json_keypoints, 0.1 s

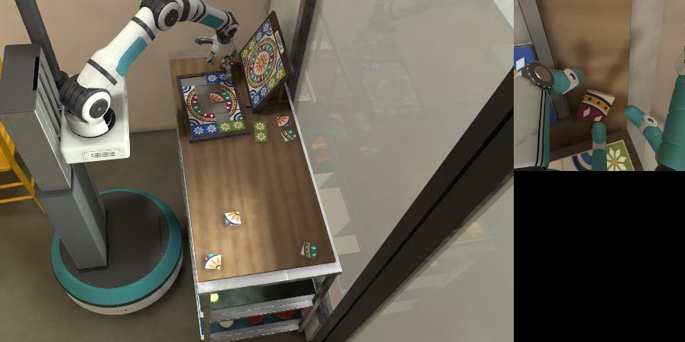R 547 492 72, -7 29 -96, 84 53 10, 64, tips 0 -40 147, 113 -37 129, 24 33 147, -23 32 147, -112 -37 129. Base. Camera 300 -1032 1539, 17 52 -83, 98 -18 9
{"arm": {"points": [554.7, 457.4, 186.9, 511.1, 469.6, 68.0, 582.2, 514.1, 76.4], "thumb": [0.0, -40.5, 146.9], "index": [112.7, -36.6, 129.2], "middle": [23.8, 32.8, 146.7], "ring": [-23.4, 31.8, 146.7], "little": [-112.5, -36.8, 129.5]}, "base": [0.0, 0.0, 0.000]}

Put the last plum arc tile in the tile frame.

{"arm": {"points": [554.4, 457.7, 187.0, 510.7, 469.9, 68.1, 581.9, 514.5, 76.5], "thumb": [0.0, -40.4, 147.0], "index": [113.0, -36.6, 129.7], "middle": [23.1, 32.0, 146.5], "ring": [-23.2, 31.7, 146.6], "little": [-112.1, -36.4, 130.1]}, "base": [0.2, 35.8, 0.000]}
